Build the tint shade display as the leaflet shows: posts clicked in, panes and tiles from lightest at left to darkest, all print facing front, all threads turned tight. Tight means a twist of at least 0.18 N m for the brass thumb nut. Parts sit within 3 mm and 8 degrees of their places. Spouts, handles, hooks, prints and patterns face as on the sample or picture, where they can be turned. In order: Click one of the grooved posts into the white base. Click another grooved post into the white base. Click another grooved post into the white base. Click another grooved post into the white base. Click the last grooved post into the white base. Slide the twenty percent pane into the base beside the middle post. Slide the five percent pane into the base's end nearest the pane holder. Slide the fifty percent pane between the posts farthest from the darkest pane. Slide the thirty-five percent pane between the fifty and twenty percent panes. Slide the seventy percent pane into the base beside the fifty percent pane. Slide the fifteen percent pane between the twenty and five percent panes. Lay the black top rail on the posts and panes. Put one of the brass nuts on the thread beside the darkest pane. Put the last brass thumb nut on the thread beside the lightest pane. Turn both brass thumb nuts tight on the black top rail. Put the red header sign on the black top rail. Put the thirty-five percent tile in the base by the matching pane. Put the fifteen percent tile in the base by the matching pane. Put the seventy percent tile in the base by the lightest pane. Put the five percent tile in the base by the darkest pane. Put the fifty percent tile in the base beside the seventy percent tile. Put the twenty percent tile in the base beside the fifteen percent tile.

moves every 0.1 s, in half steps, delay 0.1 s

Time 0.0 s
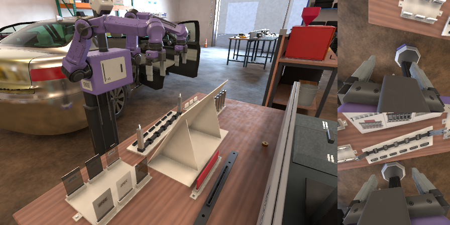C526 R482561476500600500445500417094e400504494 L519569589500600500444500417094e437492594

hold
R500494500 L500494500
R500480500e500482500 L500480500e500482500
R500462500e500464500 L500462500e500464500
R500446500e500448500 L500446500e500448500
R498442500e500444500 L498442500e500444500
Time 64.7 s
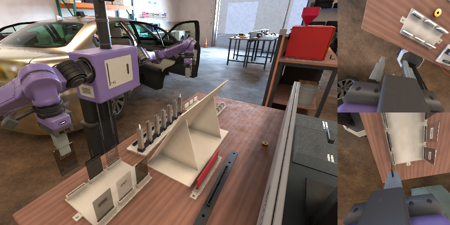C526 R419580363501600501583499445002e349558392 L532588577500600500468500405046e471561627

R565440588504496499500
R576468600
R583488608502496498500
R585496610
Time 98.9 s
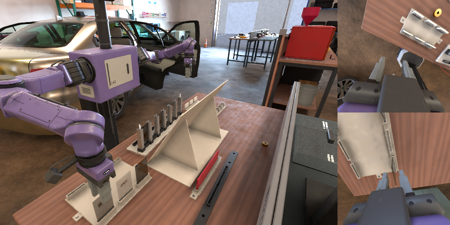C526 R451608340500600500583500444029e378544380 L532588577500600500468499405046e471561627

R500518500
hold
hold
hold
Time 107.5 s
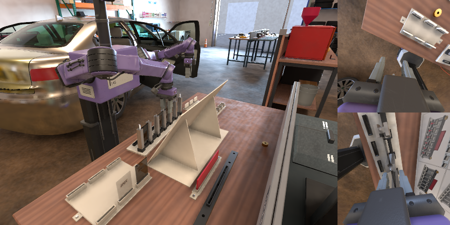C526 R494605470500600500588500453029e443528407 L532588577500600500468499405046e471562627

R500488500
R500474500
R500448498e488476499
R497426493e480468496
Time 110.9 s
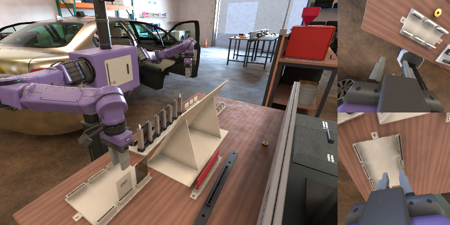C526 R459601365501600500583500444029e376543380 L532588577500600500468500405046e471561627

R513504468
R518510457
R517518461
R513526470
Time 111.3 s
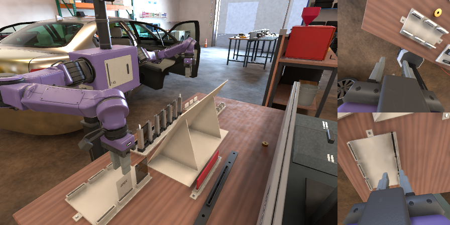C526 R461602360500600500583500444029e379542380 L532588577500600500468499405046e471561627

R506532483
R502536492
R500532498
R500528498
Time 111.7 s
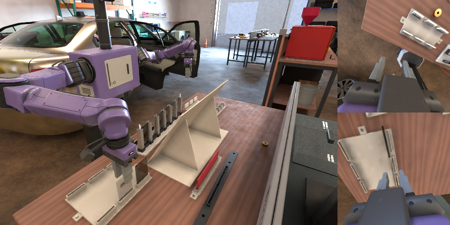C526 R462608357500600500583500444029e382543379 L532588577500600500468499405046e471561627

R500518500
hold
hold
hold
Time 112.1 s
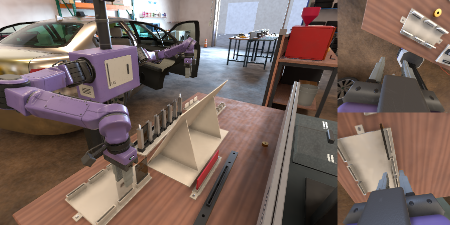C526 R462610357501600500583500444029e382543379 L532588577500600500468499405046e471561627

R500498500500500500470
hold
hold
R500500500
R500498500
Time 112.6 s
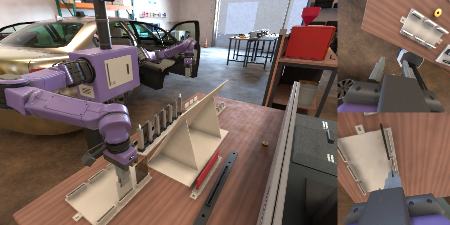C526 R462610357501600500583500444002e382543379 L532588577500600500468499405046e471561627

R500490500
R500478500
R500460502e494500501
R500444502
R499432504
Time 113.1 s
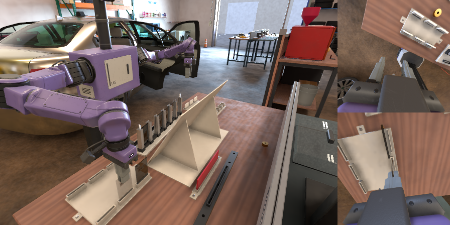C526 R462606357501600500583500444002e381543379 L532588577500600500468500405046e471561627

R496426509
R492422529
R487420550500498500500
R482414574
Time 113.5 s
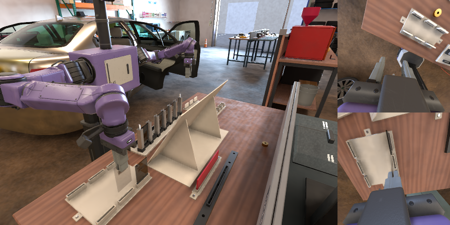C526 R462596358501600500583499444002e380541380 L532588577500600500468500405046e471561627

R478408591502496500500
R478408604
R482412611504496499500
R495422618
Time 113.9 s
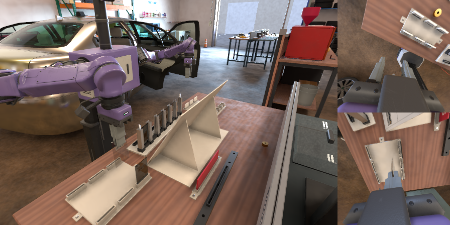C526 R459581372502600500584499445002e375538381 L532588577500600500468500405046e471561627

R508436624504496499500
R523454630
R537472633504498499500e551462501
R548486635
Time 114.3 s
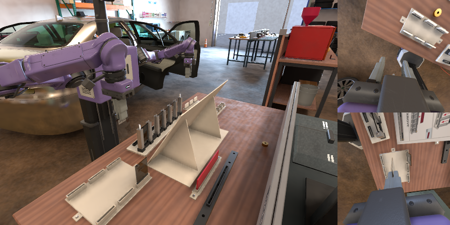C526 R459569394502600501585499447002e378532382 L532588577500600500468500405046e471561627

R557494635506498499500
R561498636
R561500634506496499500
R561502634e599454524
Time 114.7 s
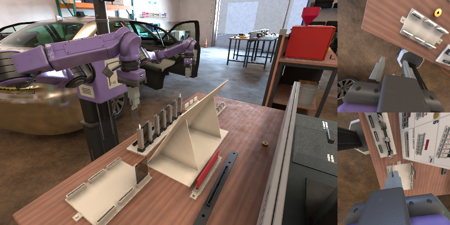C526 R468567416502600503585500448002e391523383 L532588577500600500468500405046e471561627

R561504634e604460531
R559502634502498498500e606462537
R559502634504496499500e606464548
R559500634e605466555
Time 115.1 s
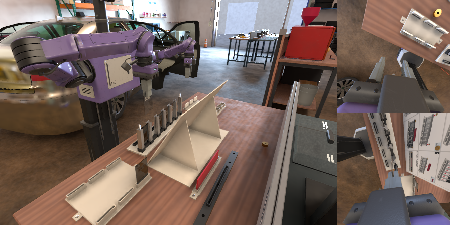C526 R476568435502600504586500449002e404518388 L532588577500600500468500405046e471562627

R561502634505496497500e603470563
R561502634e602474569
R563504634505498497500e600480577
R565508633505496497500e599490583
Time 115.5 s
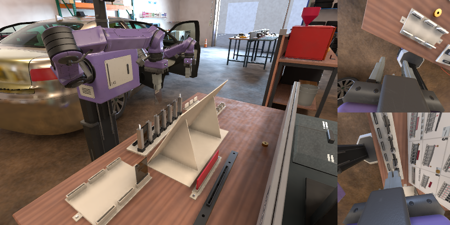C526 R487568459503600505587500451002e425511401 L532588577500600500468500405046e471561627

R568514631e594498588
R571522626505496497500e590508593
R572526622e586514596
R570530611e576520594
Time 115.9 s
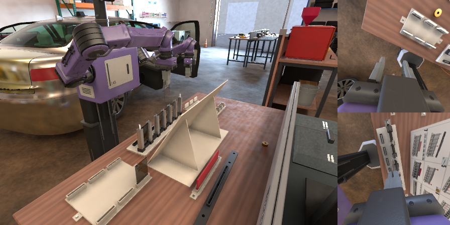C526 R498570480503600507588500452002e440512416 L532588577500600500468500405046e471562627

R563530598503500497500e565524588
R549526574503500497500
R534518550
R519510527503500497500
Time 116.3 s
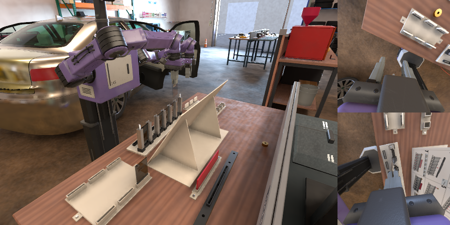C526 R506574494504600508588500453002e448514427 L532588577500600500468499405046e471561627

R508504512
hold
hold
hold
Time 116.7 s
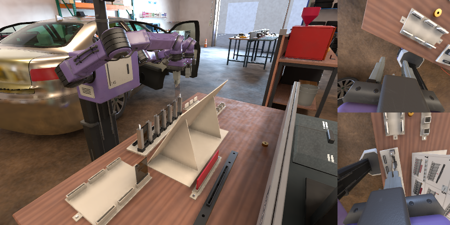C526 R509575498505599509588500453002e450515430 L532588577500600500468499405046e471562627

R502506500500498500500
R502510502
R502516502
R501518504502500502500
R502518502
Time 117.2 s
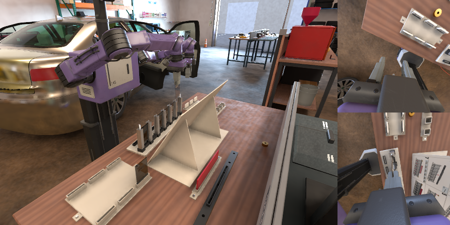C526 R509576498505599509589500454002e450516430 L532588577500600500468499405046e471562627

R502518502
R500514500
R500512500
R497508497498500498500
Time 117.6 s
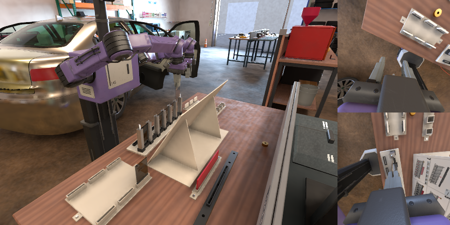C526 R509580499504599510589501453002e451517431 L532588577500600500468499405046e471562627

R497508495
R498506498496500499500
R500508500493500505500
R503508505490498508500
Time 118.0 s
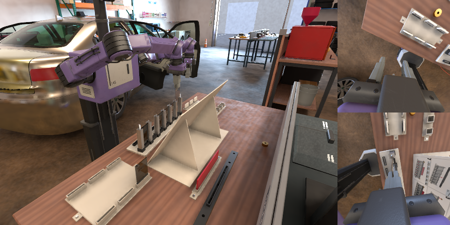C526 R509581498505599509589500454002e451517431 L532588577500600499468499405046e471562627

R505510507486498509500
R505512507486500507500
R503514507489500504500
hold
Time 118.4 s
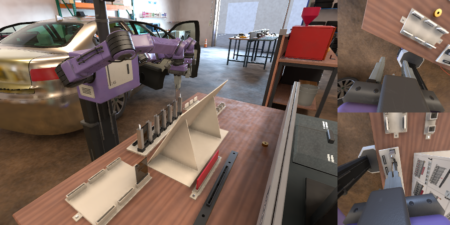C526 R510582500501600503589501454002e453518436 L532588577500600500468499405046e471562627

R500506502496500499500
hold
hold
hold
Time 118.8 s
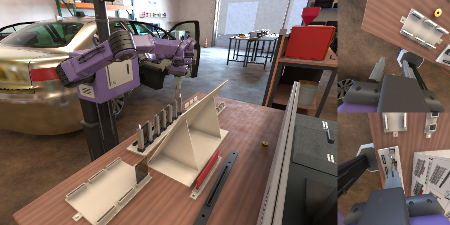C526 R510584500501600500589499454002e453518439 L532588577500600500468499405046e471561627

R500508500e505512497
R500522500e507516497
R500542500e511524496
R500562500
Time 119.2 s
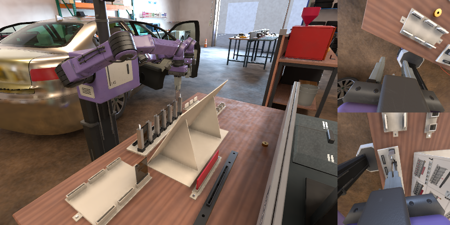C526 R510585500501600500589499454002e454519438 L532588577500600499468499405046e471562627

R500574500
R500578500
R500568500
R500554500
